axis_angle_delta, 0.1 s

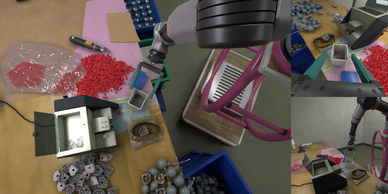R 548 -537 829, 82 2 -57, 3 -100 0, 80. Camera 760 -444 1505, -28 -9 -96, -47 88 5

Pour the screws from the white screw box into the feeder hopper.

position: 1.1 0.1 -2.6; rotation: 0.00 -1.00 0.02 3.9
